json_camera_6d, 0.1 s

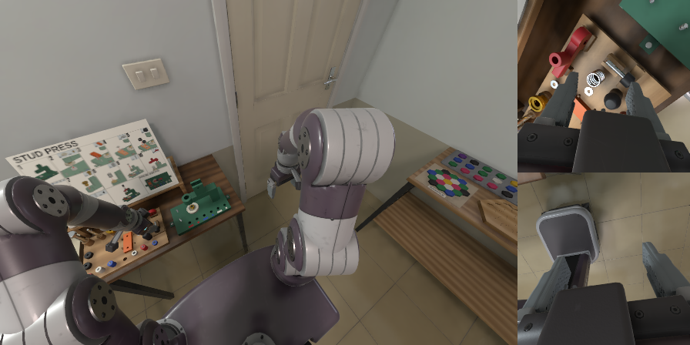R 91 59 652, 0 64 77, 86 -40 33, 94. L -451 204 693, -20 34 92, 82 58 -4, 63. Base. Camera 736, 0 -64 -77
{"right": {"position": [0.091, 0.059, 0.652], "rotation": [-0.516, -0.660, 0.546, 0.856, -0.398, 0.329], "gripper": 0.094}, "left": {"position": [-0.451, 0.204, 0.693], "rotation": [0.542, -0.741, 0.396, 0.816, 0.576, -0.039], "gripper": 0.063}, "base": [0.000, 0.000, 0.000]}

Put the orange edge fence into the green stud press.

{"right": {"position": [0.091, 0.059, 0.652], "rotation": [-0.516, -0.661, 0.545, 0.856, -0.398, 0.329], "gripper": 0.094}, "left": {"position": [-0.453, 0.205, 0.693], "rotation": [0.546, -0.736, 0.400, 0.813, 0.581, -0.041], "gripper": 0.063}, "base": [0.000, 0.000, 0.000]}
